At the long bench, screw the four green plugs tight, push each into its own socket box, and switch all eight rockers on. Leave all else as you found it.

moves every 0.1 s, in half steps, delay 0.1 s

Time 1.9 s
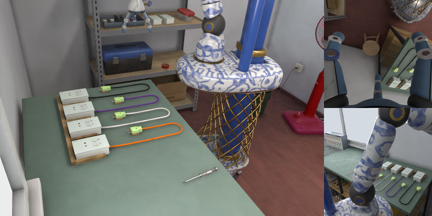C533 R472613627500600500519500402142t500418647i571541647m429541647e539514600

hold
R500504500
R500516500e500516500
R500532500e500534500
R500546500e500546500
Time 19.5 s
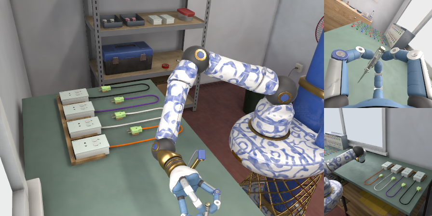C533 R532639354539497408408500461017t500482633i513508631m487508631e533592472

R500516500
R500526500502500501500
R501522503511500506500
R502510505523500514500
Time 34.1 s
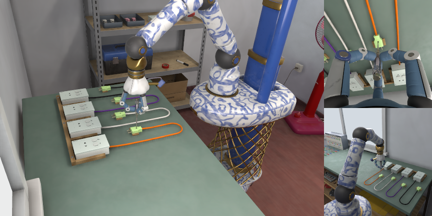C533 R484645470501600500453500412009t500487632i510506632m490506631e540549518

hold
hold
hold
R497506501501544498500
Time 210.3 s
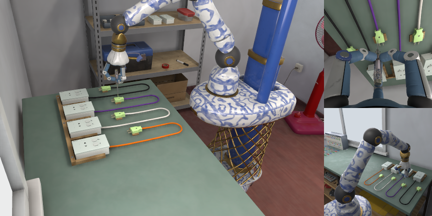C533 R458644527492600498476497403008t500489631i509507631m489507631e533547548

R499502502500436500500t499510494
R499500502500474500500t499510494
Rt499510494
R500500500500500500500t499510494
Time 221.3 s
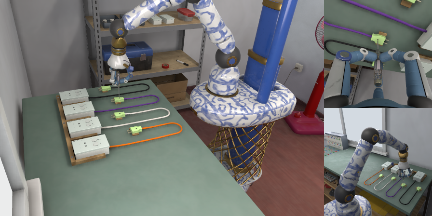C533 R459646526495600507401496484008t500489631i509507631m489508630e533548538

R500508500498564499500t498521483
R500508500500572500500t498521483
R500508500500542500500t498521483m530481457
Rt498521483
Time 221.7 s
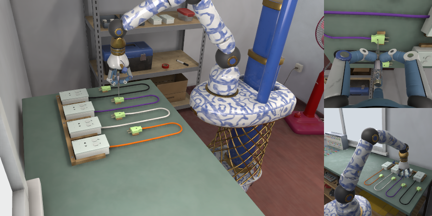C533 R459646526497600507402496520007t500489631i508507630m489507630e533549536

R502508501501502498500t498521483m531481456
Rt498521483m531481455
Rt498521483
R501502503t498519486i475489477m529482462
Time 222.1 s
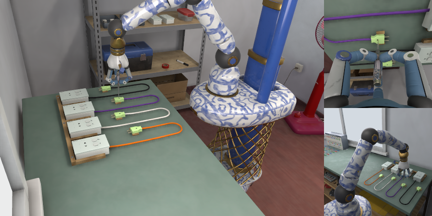C533 R459646526497600508403496522007t500489631i508507630m489507630e533549536

R501490503t498516488i477491481m527483466
R499486502500480500500t498515490i479492483m526484469
R500486500500442500500t498513491i480493485m525485471
R499494502500414500500t498513491i481494486m524485472
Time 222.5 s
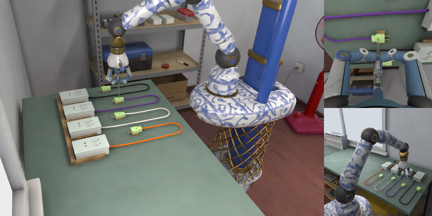C533 R459644526497600507401496512007t500489631i508507631m489507631e534548537

R499498502500404500500t498512492i482494487m524485473
R497500503501402498500t499512493i483495488m523486474
R497500503501402498500t499511493
R496500505498404499500t499511493m523486475
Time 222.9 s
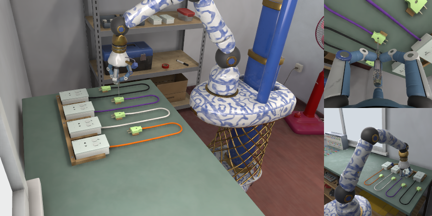C533 R459644527493600504416496446008t500489631i508507631m489507631e534547542

R496500505498402499500t499511493i483495489
R497500503500402500500t499511493m522486475
R497502501500402500500t499511493
R499502504500424500500t499511493
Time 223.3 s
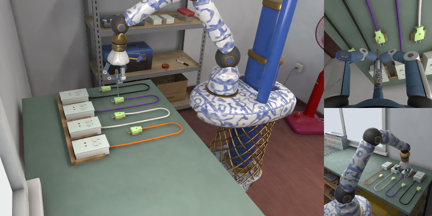C533 R458644527492600498471496404008t500489631i508507631m489507631e534547548

R499502504500460500500t499511493i484495489
Rt499511493
R501500498t499511493
Rt499511493
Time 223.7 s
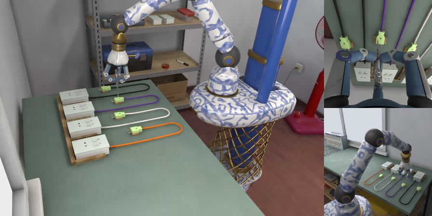C533 R458644528493600496497496400008t500489631i508507631m489507631e533548550

R503500497500524500500t499511493
R508500490500564500500t499511493
R508500488500592500500t499511493m522487476
R505500493500604500500t499511493e505496474
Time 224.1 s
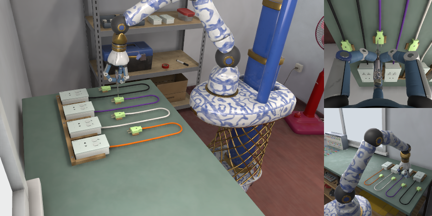C533 R459644526492600498468496405008t500489631i508507631m489507631e534547546

R501500498500604500500t499511493e500500477
R500500500502604501500t499511493
R500502500502582501500t499511493
R500502500500542500500t499511493
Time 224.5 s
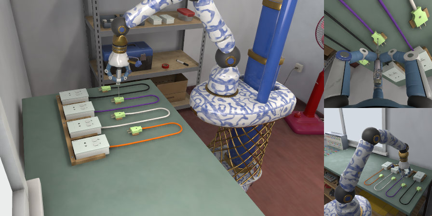C533 R459644526493600505413496451008t500489631i508507631m489507631e534547541

Rt499511493
Rt499511493
Rt499511493
Rt499511493
Rt499511493
R500502500t499511493
Rt499511493
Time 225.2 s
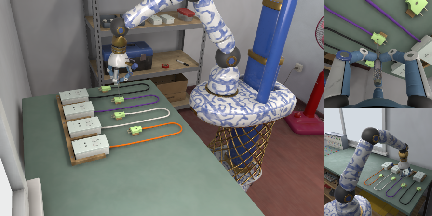C533 R459645526494600505408496460008t500489631i508507631m489507631e534547541

R499504502t499511493
R499504502t499511493
R500504500t499511493
R500502500t499511493
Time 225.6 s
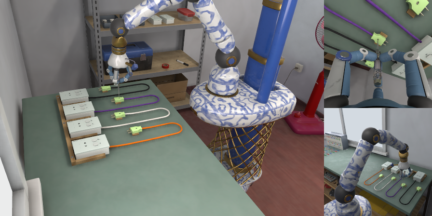C533 R459646526494600505408497460008t500489631i508507631m489507631e534547541

Rt499511493
Rt499511493i484494489
Rt499511493
R498502499499508502500t499511493
R499500497499518502500t499511493
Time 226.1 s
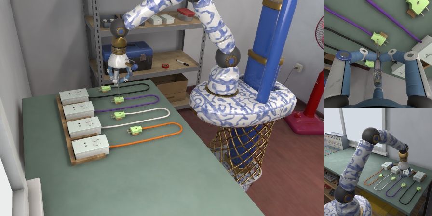C533 R459646526494600505408496462008t500489631i508507631m489507631e534547540

R499500497500520500500t499511493
Rt499511493
Rt499511493
Rt499511493
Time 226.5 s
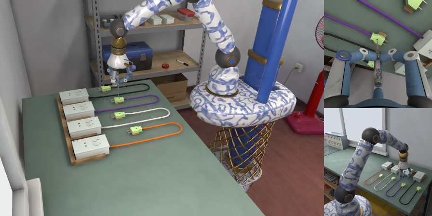C533 R459646526494600506405496470008t500489631i508507631m489507631e533548540

Rt499511493
R500502500500516500500t499511493
R499504502500544500500t499511493
R499504502500550500500t499511493
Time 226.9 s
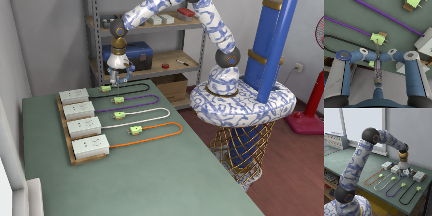C533 R459646526495600506403496478008t500489631i509507631m489507631e533548539

R502504501500530500500t499511493
Rt499511493m522485474
Rt499511493i483494488
Rt499511493
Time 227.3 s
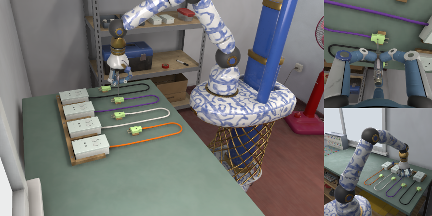C533 R459646526496600507400496496008t500489631i509507631m491508630e533548538

R501506498t499518486i475489477m528481458
R501508498t499522482i472486470m529480452
R501510498500512500500t499522481i471486469m530480451
R500510500500532500500t499522481m529480453
R500510500501548498500t499522481m529480456
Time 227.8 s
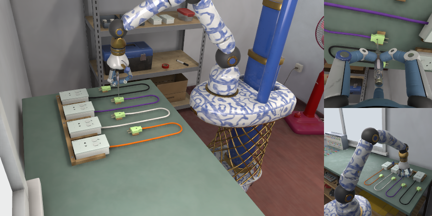C533 R459646526496600507400495506008t500489631i510507631m491509630e533548537

R500510500501556498500t499522481
R502510501500558500500t499522482m528479455
R502510501500558500500t499522482m528478454
R501510498500544500500t499522482
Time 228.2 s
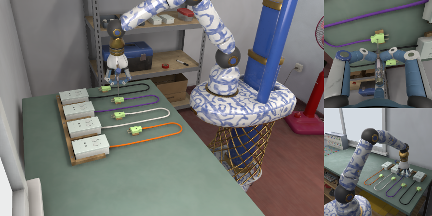C533 R459646526499600508410495544008t500489631i511506631m493510630e532550534

R500510500500524500500t499522481
R500510500t499522481m527477455
Rt499522481
hold
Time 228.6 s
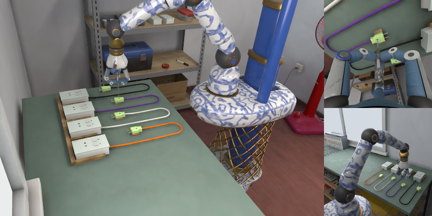C533 R459646526500600508415495553008t500489631i511506631m493510630e532550533

hold
hold
Rt499523481i469488468m526477456
hold
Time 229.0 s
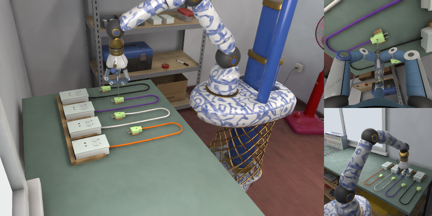C533 R459646526500600509415495553008t500489631i511506631m493510630e532550533

hold
hold
Rt499523481m526476457
hold
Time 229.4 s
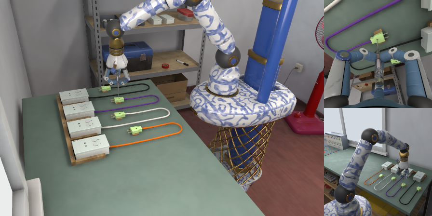C533 R459646526500600509415495553008t500489631i511506631m492510630e532550533

hold
hold
hold
Rt499523481i469488468m526476458
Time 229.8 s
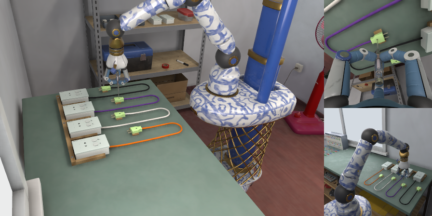C533 R459646526500600509415495553008t500489631i510507631m492509630e532550533

hold
hold
hold
Rt499523481m526476460
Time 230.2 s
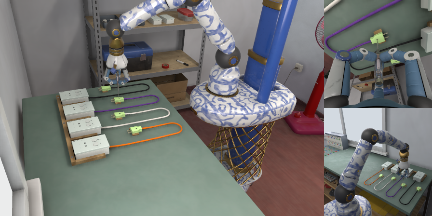C533 R459646526500600509415495553008t500489631i510507631m492509630e532550533

hold
hold
hold
hold
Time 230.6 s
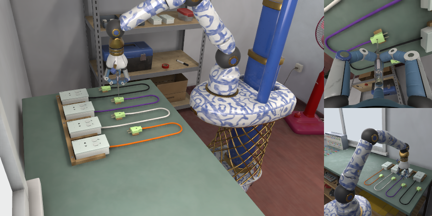C533 R459646526500600509415495553008t500489631i510507631m491509630e532550533

hold
hold
hold
hold
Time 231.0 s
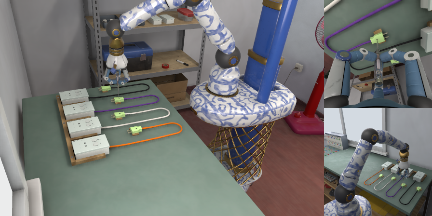C533 R459646526499600509415495553008t500489631i509507631m491508630e532550533

hold
R503510499499520497500
R503510499499536497500
R501510498500528500500
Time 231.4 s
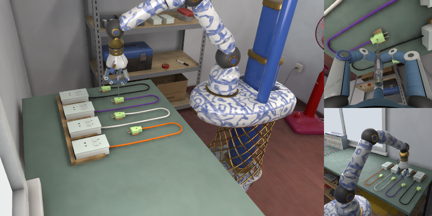C533 R459646526501600508420496560008t500489631i509507631m491508630e532550533

R500510500500512500500
Rt499523480i470488467m526476458
Rt499523481i472486468m528478457
R502508501t499522483i474486471m527479463
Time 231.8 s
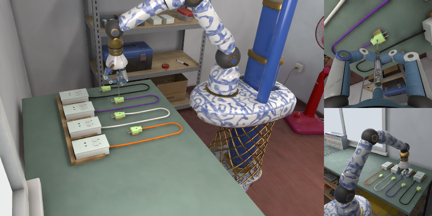C533 R459646526501600508426496567007t500489631i507509631m489506630e531550532

R502504501t499519486i477488477m524480469
R500498500t499516489i480490482m521481474
Rt499512492i484493486m518483479
Rt499510494i492494492m514486484
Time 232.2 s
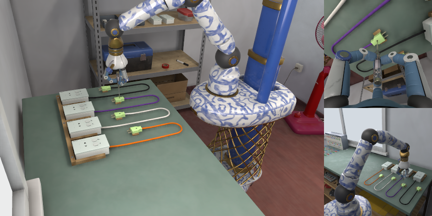C533 R459646526501600508426496567007t500488631i502511630m489504630e531550532

Rt499507496i498494496m511491490
Rt499504498i502494499m508495495
Rm507495495
Ri501494499m506496496
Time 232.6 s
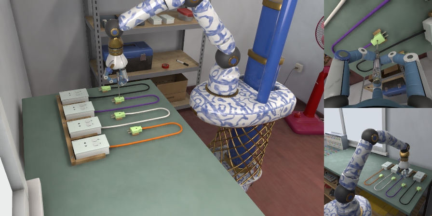C533 R459646526502600508426496567008t500486632i505509631m489505631e531550532

Rt500504498i501495498m505496496
Ri501496499m504497497
Rt500503499i502496499m503497498
hold
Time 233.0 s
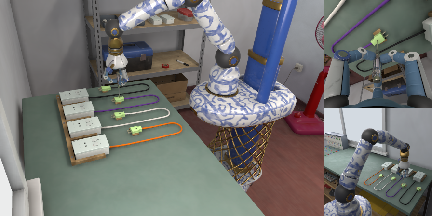C533 R459646526502600508426496567009t500486632i508508631m490505631e531550532

Rm502498499
hold
Ri499496499m503497498
hold
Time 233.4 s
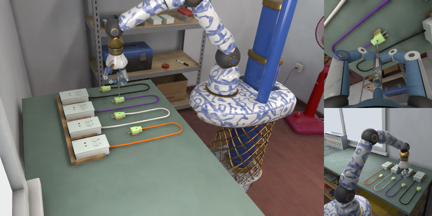C533 R459645526502600508426496567009t500486632i509508631m490506631e531550532

Ri500497499m502498498
Rm501498499
Ri500497499
Rt500503499
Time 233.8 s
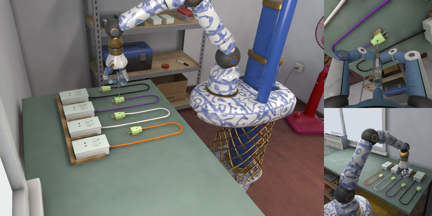C533 R459645526502600508426496567010t500486632i510507631m490506631e531550532

Rm501498500
Ri500498500
Rt500505497i498496498m502497498
Rt500510494i491492492m509493493
Rt500515490i484488485m516489486
Rt500517488i482487482m518488483
hold
Ri483488483
Rt500516488m517488484
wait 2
R500492500
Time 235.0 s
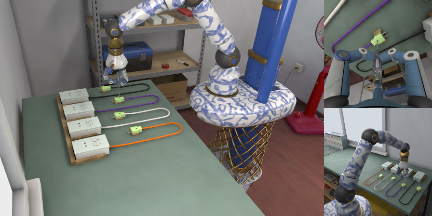C533 R459646526502600508426496567007t500487631i509506630m491505630e531550532

R500486500500494500500
R502486501500458500500
R502492501500420500500
R501496503498400499500
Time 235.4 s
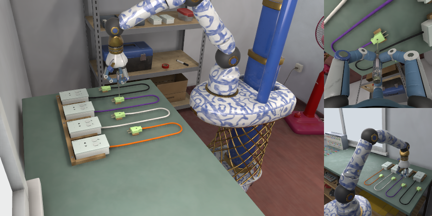C533 R459644526501600508418496558007t500487631i509506630m491505630e532549533

R501498503498396499500i483487484
R499498504498396499500
R499498504499394497500
R496500505499394497500
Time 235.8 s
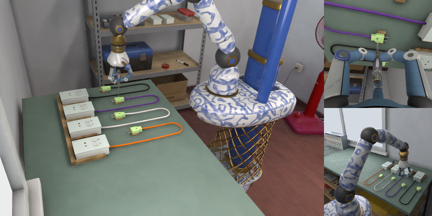C533 R459643526495600506401496488007t500487631i509506630m491505630e534547538

R496500505499396497500
R497500503499396497500
R497502503499396497500
R497502503499394497500
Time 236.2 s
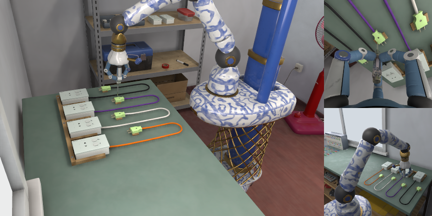C533 R458643527495600500443497418007t500487631i509506630m491505630e533547546

R499502504498402499500
R499502502500438500500t500517487i484486484
R499500502
hold
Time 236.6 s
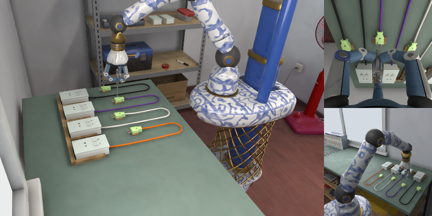C533 R458644528496600497495497400007t500487631i509506630m491505630e532548549

hold
R492490510501460498500
R479484522501420498500
R467486539501402498500t500516487m516488485e472526543
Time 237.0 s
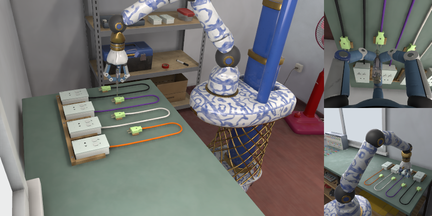C533 R457642529497600497515497401007t500487632i509506630m491505630e530550552

R459490551503400499500
R452494559503400499500
R448498562503400499500
R450504559504400499500
